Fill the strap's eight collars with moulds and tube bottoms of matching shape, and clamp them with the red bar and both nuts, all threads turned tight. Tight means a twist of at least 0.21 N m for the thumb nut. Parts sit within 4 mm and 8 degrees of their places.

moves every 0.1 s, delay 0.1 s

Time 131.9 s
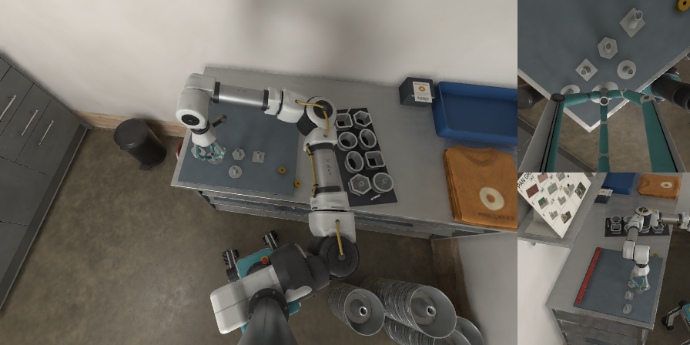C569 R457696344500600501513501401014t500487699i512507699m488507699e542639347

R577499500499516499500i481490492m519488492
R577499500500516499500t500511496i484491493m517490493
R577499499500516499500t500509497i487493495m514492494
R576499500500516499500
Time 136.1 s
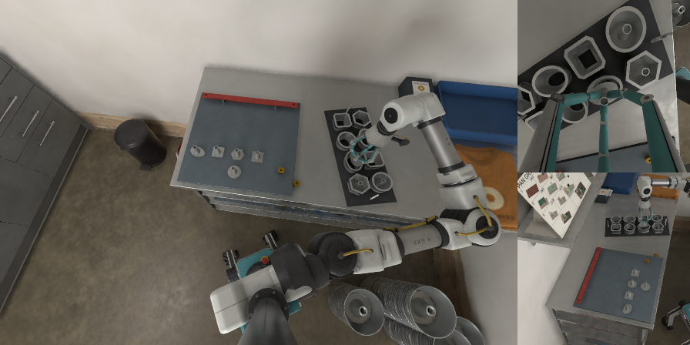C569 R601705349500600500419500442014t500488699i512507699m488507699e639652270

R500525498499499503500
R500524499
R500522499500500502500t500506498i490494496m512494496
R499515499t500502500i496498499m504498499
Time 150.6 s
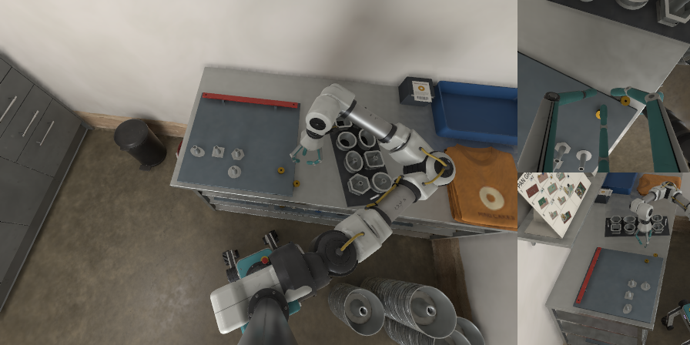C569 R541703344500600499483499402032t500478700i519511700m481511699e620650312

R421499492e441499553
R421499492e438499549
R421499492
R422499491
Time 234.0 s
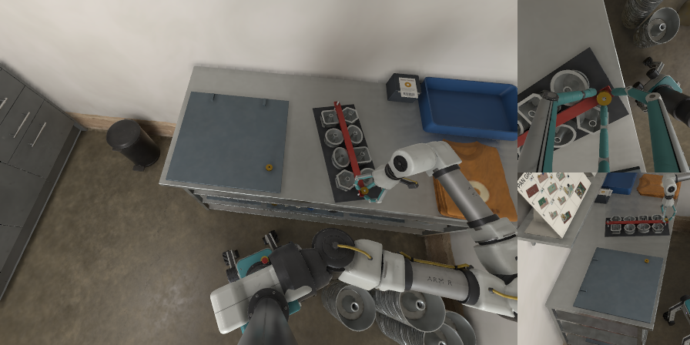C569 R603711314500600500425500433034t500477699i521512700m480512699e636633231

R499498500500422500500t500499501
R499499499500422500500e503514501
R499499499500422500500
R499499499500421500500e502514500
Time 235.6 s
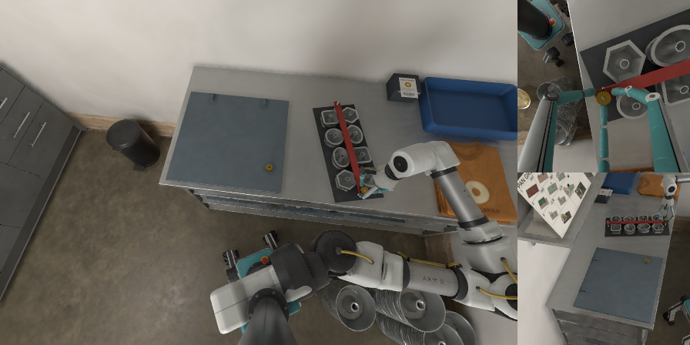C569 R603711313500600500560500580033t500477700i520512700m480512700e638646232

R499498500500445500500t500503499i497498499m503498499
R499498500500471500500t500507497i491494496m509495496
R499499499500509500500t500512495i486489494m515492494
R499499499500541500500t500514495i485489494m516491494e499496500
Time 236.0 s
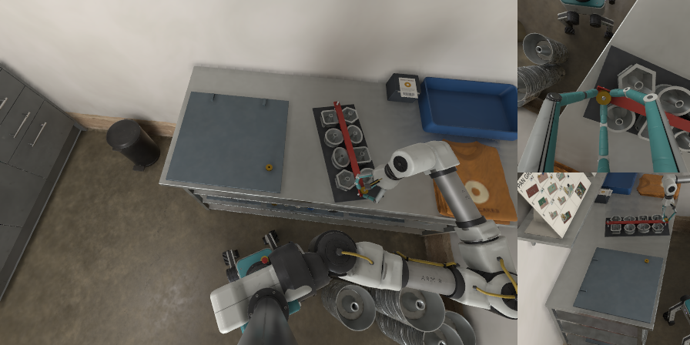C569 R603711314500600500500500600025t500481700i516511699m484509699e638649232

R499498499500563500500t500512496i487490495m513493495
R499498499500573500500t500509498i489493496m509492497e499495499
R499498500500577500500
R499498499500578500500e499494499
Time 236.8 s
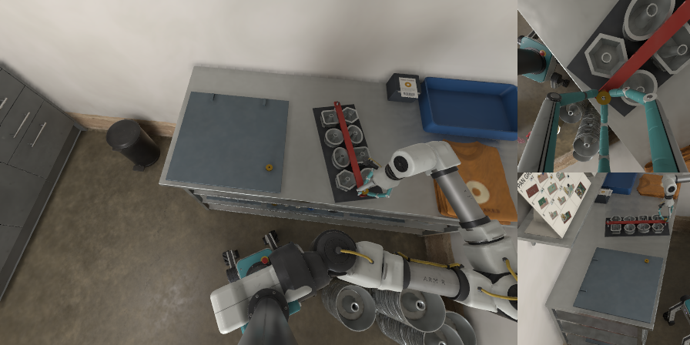C569 R603711313500600500597500523024t500482699i516509699m485510699e638644231

R499499500500579500500
R499498500501578499500m509491496e499493499
R499498500501578499500
R499499500500578500500e499492499
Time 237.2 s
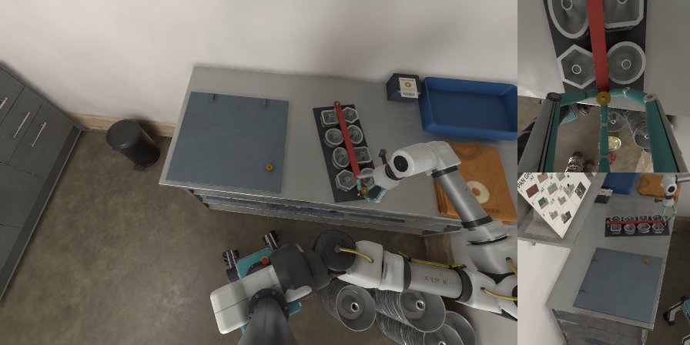C569 R603711313500600500582500443024t500482699i516510699m485510699e638641231

R499499500500579500500t500512496i487491495m512490495
R499499500500579500500t500513495i485489494m514489494e499490499
R499498500500579500500t500513496m515488494
R499498500500578500500e498490499
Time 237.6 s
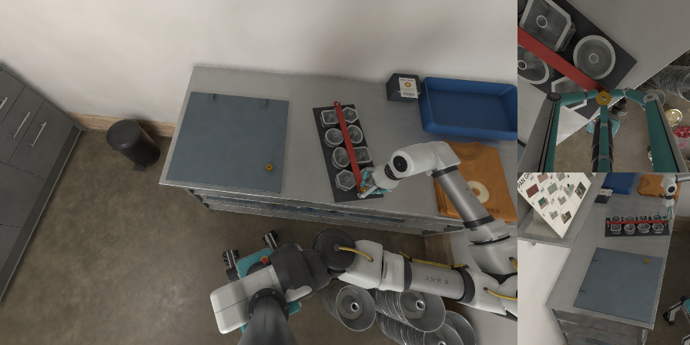C569 R603711313500600500513500401023t500482699i516510699m485509699e637638231

R500498499500578500500m514488494
R500498499500578500500i484489494e498489499
R500499500500579500500
R500499499500579500500e497487500
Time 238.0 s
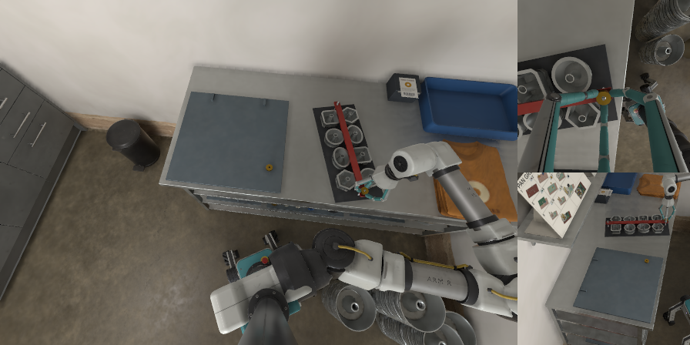C569 R603711313500600500435500424023t500482699i516510699m485510699e636634230

R500499499500579500500e497487500
R500498499500578500500
R500498499500578500500e496486501
R500498499500578500500
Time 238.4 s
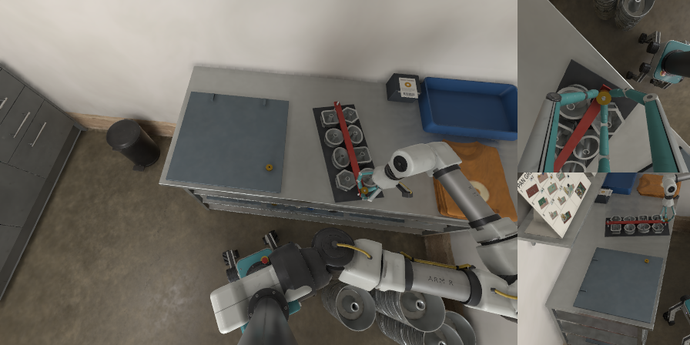C569 R603711313500600500400500497023t500482699i516510699m485510699e636629230

R499499499500579500500e496485502
R499499499500575500500
R499498499500556500500
Rt500509497i490492496m507491496
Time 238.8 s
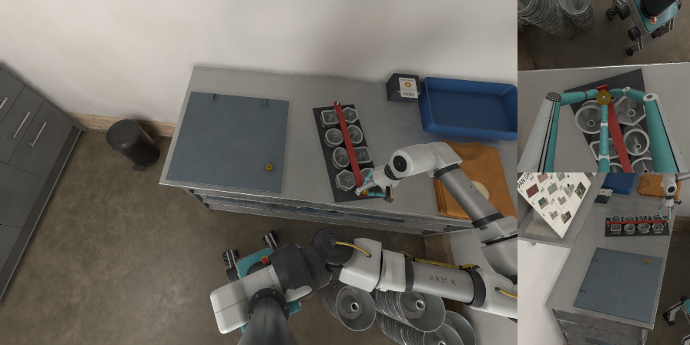C569 R603711314500600500430500572023t500482699i516509699m486509699e634624231

hold
hold
Rm508491497
hold
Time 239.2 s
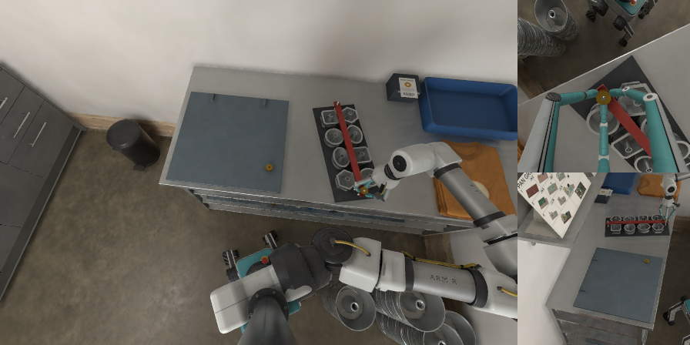C569 R603711314500600500453500588024t500481699i516509699m485509699e633622231

Rt500508498i492494497m506493498
Rt500503499i497498499m502498499
R500499499500496500500t500499500i501500500m499500500
R499499499500477500500t500499500i501501500m499501500e503509500
R499499499500454500500t500498500i502501500m498501500
R499499499500436500500t500498500m498501500e505519500
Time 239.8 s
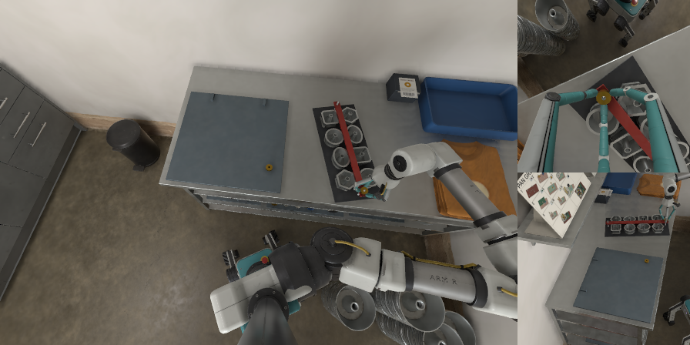C569 R603711314500600500449500586027t500480699i518511699m484510699e633622231

R500499499500427499500t500498500i502500500
R499499499500424499500m498501500e505520501
R499498499500422499500t500499500i501501500m498501500
R499498499500422500500t500499500i501501500e505518501
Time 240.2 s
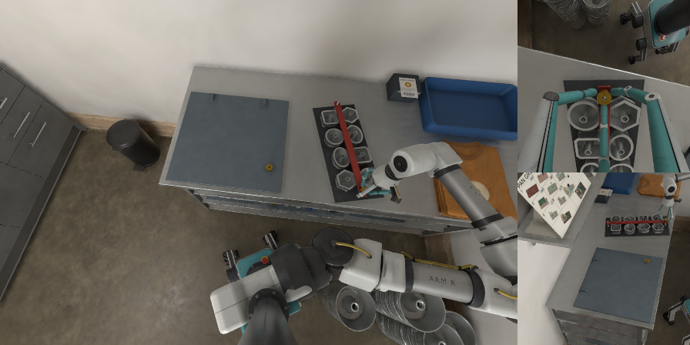C569 R603711313500600500405500531031t500477699i520511699m482511699e635627230

R499498499500421500500
R499499500500422500500m499500500e504517501
R499499499500422500500
R499499500500422500500e503516502
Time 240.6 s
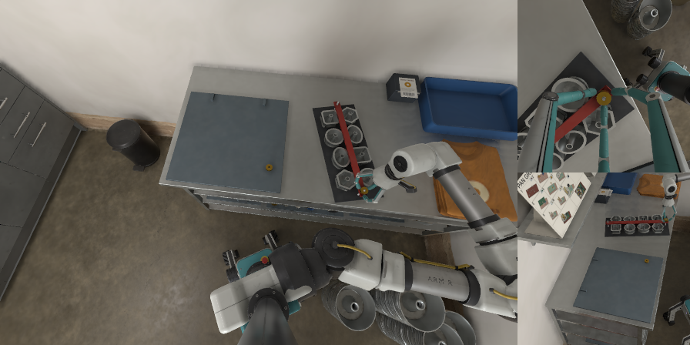C569 R603711313500600500413500451034t500477699i521512699m480512699e636632230

R499499499500422499500
R499499499500421499500e503514502
R499499499500421499500
R499499499500421500500e503515500
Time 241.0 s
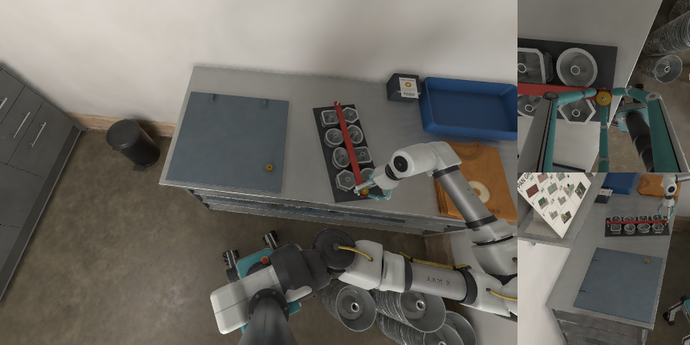C569 R603711313500600500478500402034t500477699i521512699m480512699e637636230

R499499499500422500500
R499499499500422500500e502514501
R499499500500422500500
R499498500500422500500e502512501
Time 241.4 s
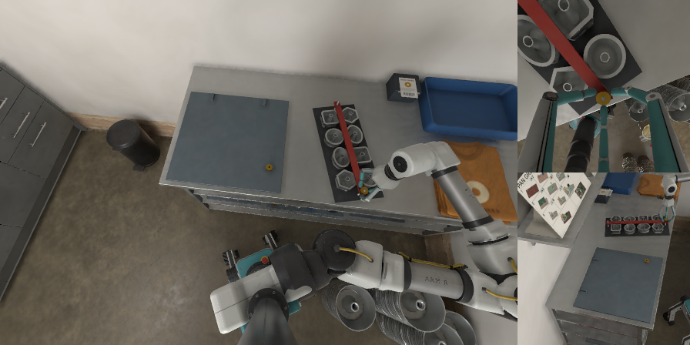C569 R603711313500600500558500418034t500477699i521512699m480512699e637640231

R499498500500422500500
R499498499500422500500e501511501
R499499499500421500500
R499499499500421500500e501511501
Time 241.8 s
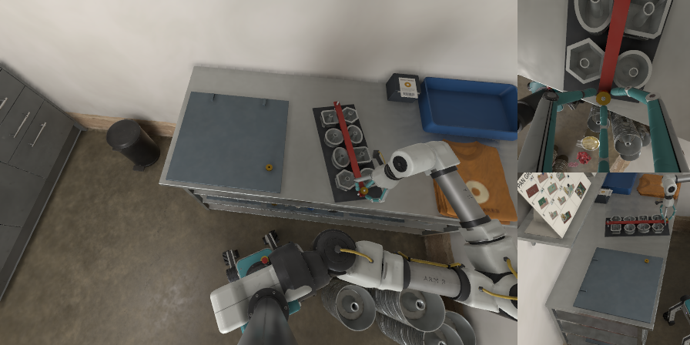C569 R603711314500600500599500488034t500477699i521512699m480512699e638643231

R499499499500421500500
R499499499500422500500e501510501
R499499500500422500500t500502500i498499500m502499500
R499499500500422500500t500504500i496498500m504497500e501510502
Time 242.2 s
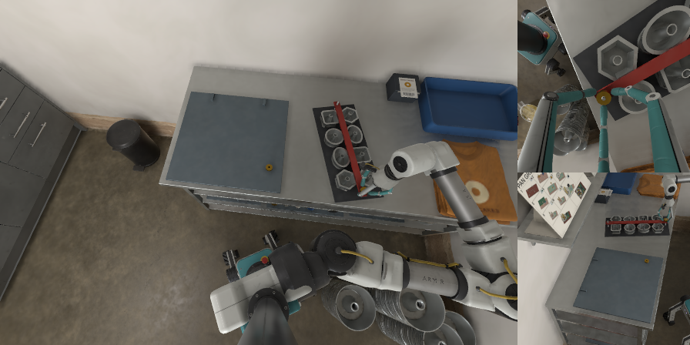C569 R603711313500600500575500566034t500477699i521512699m480512699e638646232

R499499499500426500500t500504500
R499499499500445500500t500504500i496498500m504498500
R499499499500471500500t500503499i496497499m504498499
R499499499500509499500t500508497i490494496m510495496e500501500
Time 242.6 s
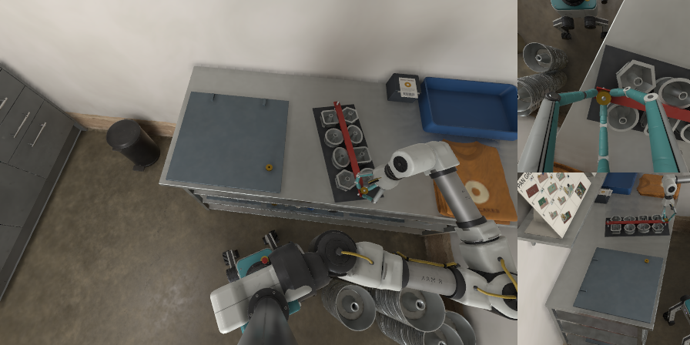C569 R603711313500600500507500600027t500480699i517510700m483509700e638648232

R500499500500541499500t500511496i486491494m515492494
R500498500500563500500e500498498
R499498500500573500500t500510497i484494495m513491495
R499498499500577500500m513490495e500494497
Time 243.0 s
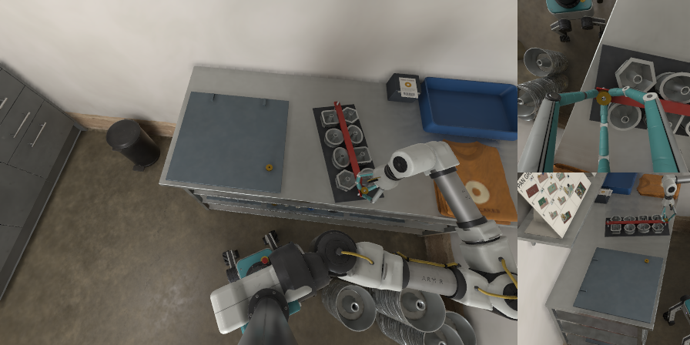C569 R603711313500600500531500595023t500482698i517508699m485510699e638647232

R499498499500578500500t500511497
R499498499500578500500i483494495m514490495e499493498
R500498499500578500500i483494494
R500498499500579500500t500512496m515489494e499493498
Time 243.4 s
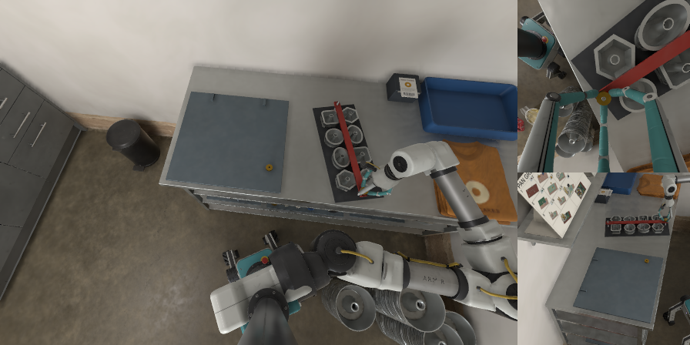C569 R603711313500600500591500543023t500482698i516508699m484509699e638645231

R500498499500579500500
R499498499500579500500e499493499
R499498499500578500500
R499498499500578499500e499491500
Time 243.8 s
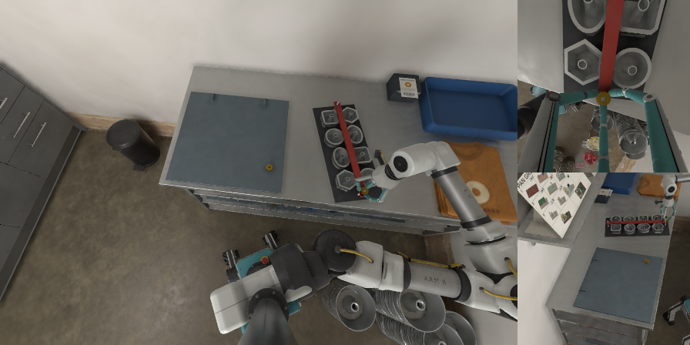C569 R603711313500600500592500461023t500482698i516508699m484509699e638642231

R499498499500578499500
R499498499500579499500e499491499
R499498499500579500500
R499498499501579500500e498491499
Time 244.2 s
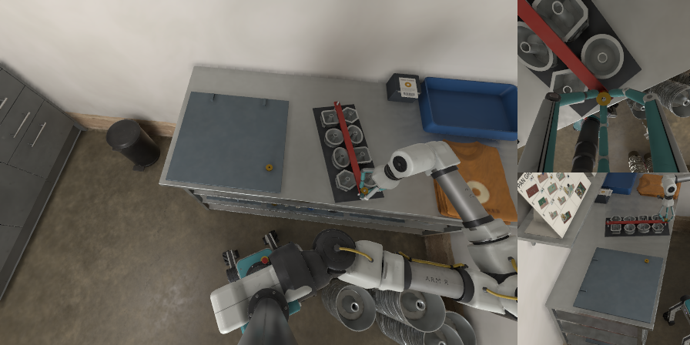C569 R603711313500600500533500406023t500482698i515509699m484509699e637639231

R499498499500578500500
R499498499500578500500e498490499
R499498499500578500500t500511497i483494494
R499498499500579500500e498489499
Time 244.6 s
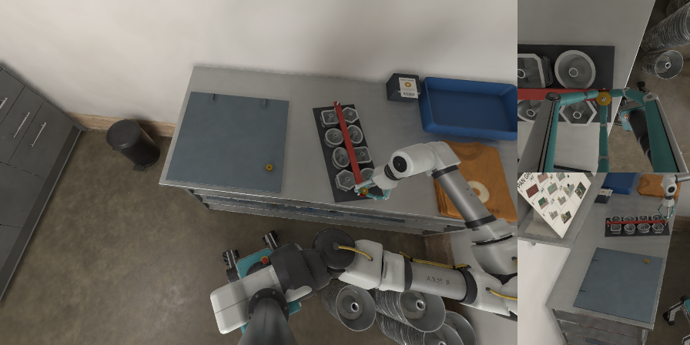C569 R603711313500600500452500412023t500482698i516509699m484509699e637635231

R499498499500579500500
R499498500500579500500e498488500
R499498500500578500500
R499498500500578500500e497487501
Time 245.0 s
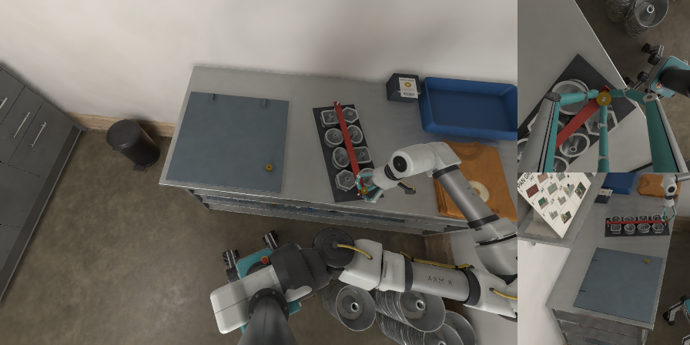C569 R603712313500600500403500477023t500482698i515509699m484509699e636631230

R499498500500578500500
R499498500500578500500e496485501
R499498500500575500500
R499498500500556500500
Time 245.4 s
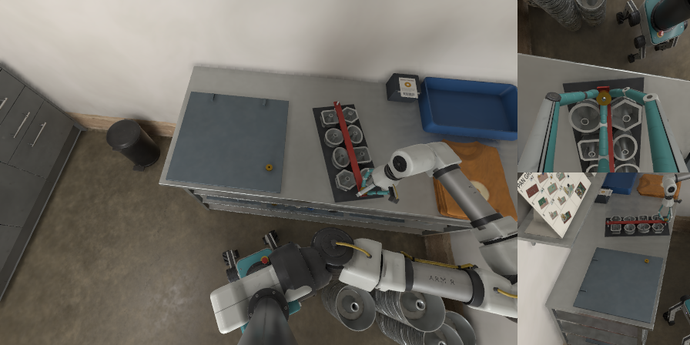C569 R603712313500600500417500556023t500482698i515509699m484509699e634626231

hold
hold
hold
hold
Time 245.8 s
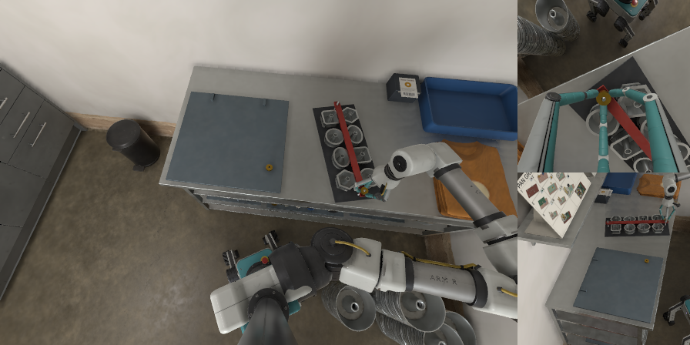C569 R603711313500600500452500588023t500482698i515509699m484509699e633622231

hold
Rt500508498i487496496m512492496
R500498500500497499500t500503499i496499499m504497499e502505500
R500498500500481499500t500499500i501500500m499500500e504510500
R500499500500462500500t500499500i501501500m499501500
